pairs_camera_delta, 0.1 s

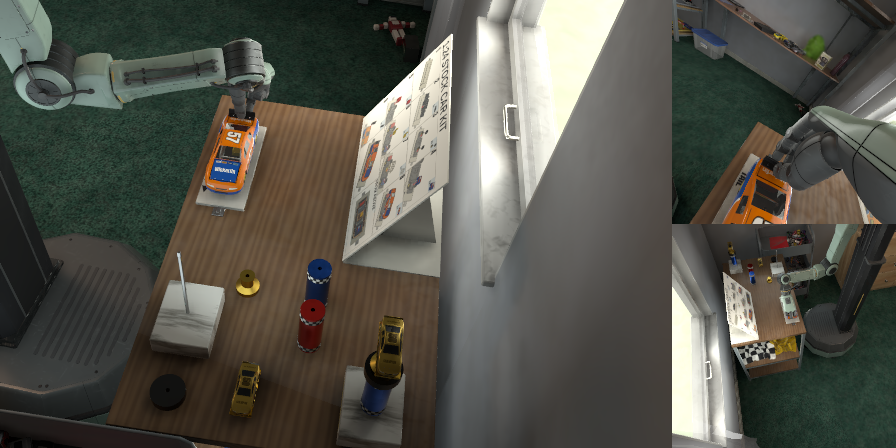R -202 -251 1473, -17 60 78, 17 -77 62, 0, tips 19 45 148, 31 64 150, 7 65 150, -13 51 68. Camera 1850, 9 -63 -77

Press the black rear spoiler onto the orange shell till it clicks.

position x=+0 y=+1 z=+0 rotation rx=+0.0 ry=+0.0 rz=+0.1 grip=-1 thumb thumb_x=+0 thumb_y=+0 thumb_z=-1 index index_x=+0 index_y=+1 index_z=-1 middle middle_x=+1 middle_y=+1 middle_z=-1 ring ring_x=+0 ring_y=+0 ring_z=+0
